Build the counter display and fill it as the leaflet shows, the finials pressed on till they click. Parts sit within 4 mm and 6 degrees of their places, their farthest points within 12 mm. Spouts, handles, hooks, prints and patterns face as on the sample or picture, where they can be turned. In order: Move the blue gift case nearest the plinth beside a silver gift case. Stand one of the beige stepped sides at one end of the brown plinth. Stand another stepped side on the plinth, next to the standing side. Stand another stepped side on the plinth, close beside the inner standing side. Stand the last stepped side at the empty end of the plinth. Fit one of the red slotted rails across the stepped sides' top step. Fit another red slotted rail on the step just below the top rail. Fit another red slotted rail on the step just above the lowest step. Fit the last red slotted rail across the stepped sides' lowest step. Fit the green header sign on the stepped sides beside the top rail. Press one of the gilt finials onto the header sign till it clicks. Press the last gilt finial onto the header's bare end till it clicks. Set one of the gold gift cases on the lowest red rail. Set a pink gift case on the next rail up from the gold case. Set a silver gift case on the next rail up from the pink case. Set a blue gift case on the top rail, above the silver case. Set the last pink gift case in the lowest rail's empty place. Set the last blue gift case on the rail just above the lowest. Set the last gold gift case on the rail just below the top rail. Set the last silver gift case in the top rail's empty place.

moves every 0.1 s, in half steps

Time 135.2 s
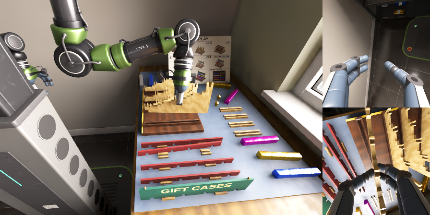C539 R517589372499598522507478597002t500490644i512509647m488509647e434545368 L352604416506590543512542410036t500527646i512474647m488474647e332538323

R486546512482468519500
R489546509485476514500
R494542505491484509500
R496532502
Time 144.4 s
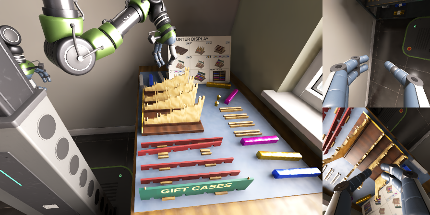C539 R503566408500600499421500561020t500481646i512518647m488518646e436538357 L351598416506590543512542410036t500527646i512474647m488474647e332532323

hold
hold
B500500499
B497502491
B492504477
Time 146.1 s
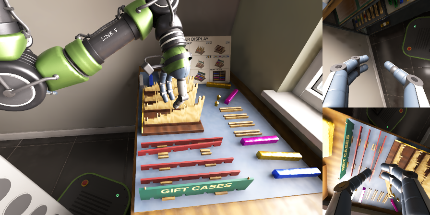C539 R509566341500600500450500587020t500481646i512518647m488518646e427538320 L372598407523590537475542413036t500527646i512474647m488474647e318532330

B486496457
B481495444
B479494435
B478495431
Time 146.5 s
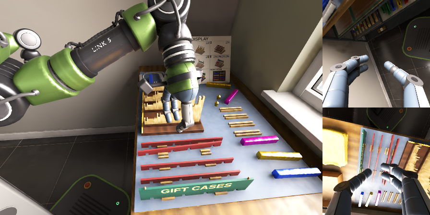C539 R510566315500600500464500593020t500481646i512518647m488518646e425538306 L385598401528590533462542417036t500527646i512474647m488474647e319532333

B478495431
B480495437
B484495447
B488497461
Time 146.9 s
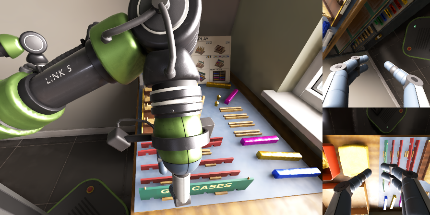C539 R505566282500600500482500598020t500481646i512518647m488518646e421538290 L398598390534590527448542426036t500527646i512474647m488474647e321532336

B493499478
hold
hold
hold
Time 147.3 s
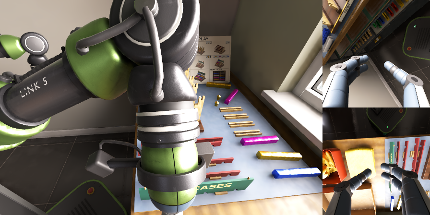C539 R503566276500600500486500599020t500481646i512518647m488518646e419538287 L401598388535590526445542428036t500527646i512474647m488474647e321532337

hold
hold
hold
R504504505t500501500i500498500m500498500
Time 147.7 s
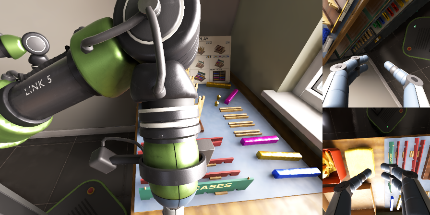C539 R503566277500600500486500599020t500481646i512518647m488518646e419538287 L401598389535590526445542428036t500527646i512474647m488474647e321532337

R509510519500498500500t500505498i500497499
R521520542500496503500t500501500i500499500
R535532564499494504500
R548546584499494504500
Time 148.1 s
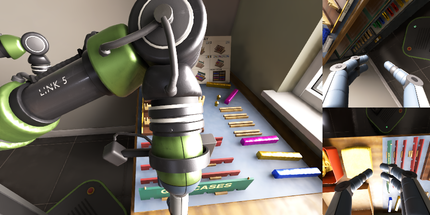C539 R506569282499600500484500599017t500483645i512517646m488516646e423538286 L401598389535590526445542428036t500527646i512474647m488474647e321532337

R554560597499494502500
R553570604
R552578606
R549586604500502497500
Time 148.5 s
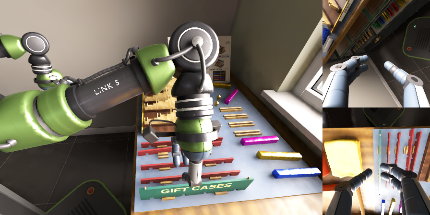C539 R513578296497600499482501598017t500482646i512517646m488516646e433539287 L401598389535590526445542428036t500527646i512474647m488474647e321532337

R548594595500504497500
R544604580498508496500
R544610563500510497500
R538608544501510496500
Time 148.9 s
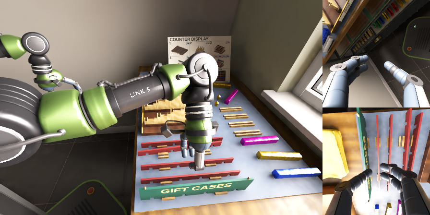C539 R522596312499600497485503599017t500482646i512517646m488516646e443539292 L401598389535590526445542428036t500527646i512474647m488474647e321532337

R529596528501508496500
R516574519
R505550513
R501526508
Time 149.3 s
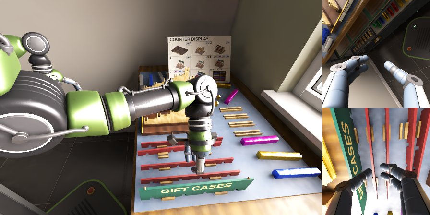C539 R526610317500600497489503599017t500482646i512517646m488516646e449538296 L401598389535590526445542428036t500527646i512474647m488474647e321532337

R498512503
hold
hold
hold
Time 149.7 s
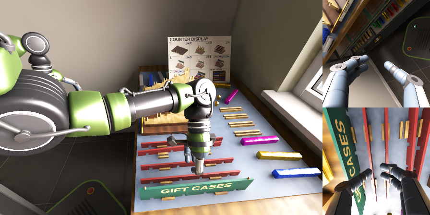C539 R526612317500600497489503599017t500482646i512517646m488516646e450538296 L401598389535590526445542428036t500527646i512474647m488474647e321532337

R496504509
R495510521500502500500
R493522534
R491532543497502500500
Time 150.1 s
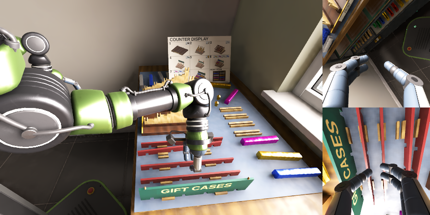C539 R525614321500600497490503599017t500482646i512517646m488516646e451538297 L401598389535590526445542428036t500527646i512474647m488474647e321532337

R493542537
R493548527
R496544512
R497538505
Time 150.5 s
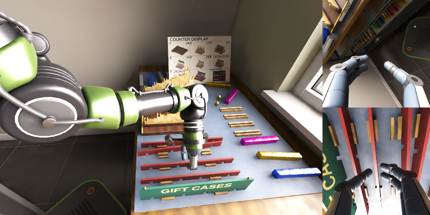C539 R525622325500600496490504599017t500482646i512517646m488516646e455537300 L401598389535590526445542428036t500527646i512474647m488474647e321532337

R497524500
hold
hold
Rt500505500i500496500m500497500
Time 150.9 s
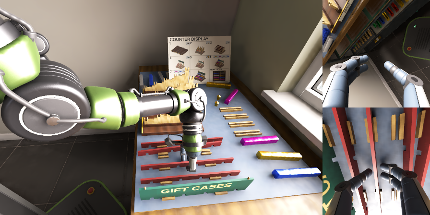C539 R525624325500600496490504599017t500482646i512517646m488516646e456536301 L401598389535590526445542428036t500527646i512474647m488474647e321532337

Ri500495500m500496500
Rt500506500m500496500
Rt500506500i500495500m500496500
Rt500506500i500495500m500496500
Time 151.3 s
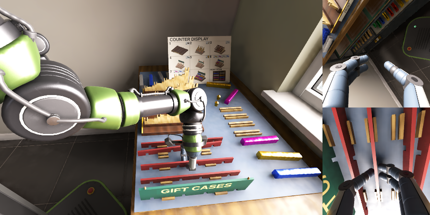C539 R525624325500600496490504599005t500489646i512511647m488512646e456536301 L401598389535590526445542428036t500527646i512474647m488474647e321532337

Rt500500499i500495500m500496500
R498498499t500499499i500499500m500495500
R500488500t500509496i500495497m500495498
R499476502t500524489i500485493m500487494
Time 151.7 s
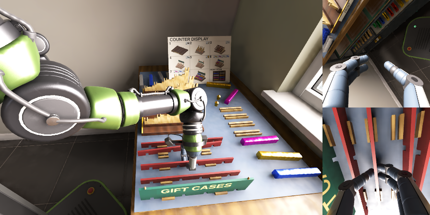C539 R525623326500600496490504599002t500490645i512509646m488509647e456536301 L401598389535590526445542428036t500527646i512474647m488474647e321532337

R500454507501494498500t500533479i500477487m500478487
R498434516502488497500t500533477i500473485m500474485
R501410530503478495500t500532478
R499396543506472495500t500531479
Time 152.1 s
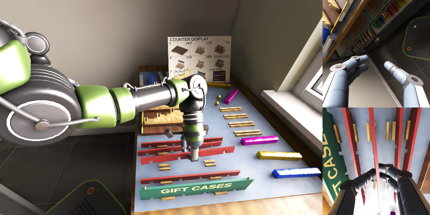C539 R525612329502600498482503598000t500493644i512509646m488510646e452537299 L401598389535590526445542428036t500527646i512474647m488474647e321532337

R499384556507464493500m500473484
R498380565510458493500
R499382570510454493500
R497388574509454494500
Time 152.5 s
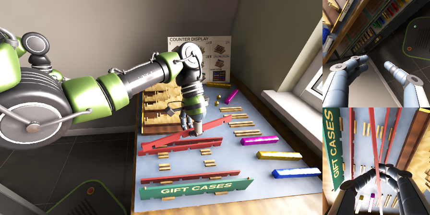C539 R525593340506600504460499592000t500493644i512509646m488509646e448538298 L401598389535590526445542428036t500527646i512474647m488474647e321532337

R496398578510452497500
R495410580510452497500
R494424584510452500500
R493438586507452500500t500530480i500472484
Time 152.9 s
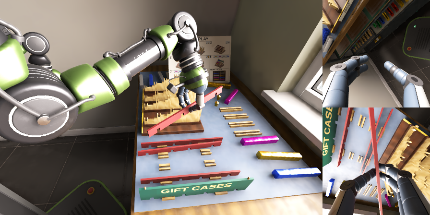C539 R524579353505599510437495578000t500493644i512509646m488509646e449538301 L401598389535590526445542428036t500527646i512474647m488474647e321532337

R492452587505450503500
R492464590505450503500
R491478592504450505500
R493488593503452507500
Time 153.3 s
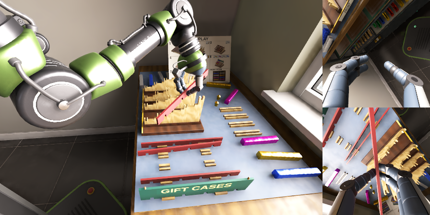C539 R523574368500599513418492557000t500493644i512509646m488509646e453536307 L401598389535590526445542428036t500527646i512474647m488474647e321532337

R493498593500452507500
R494504594500452507500
R497512594498452506500
R497518594497450508500
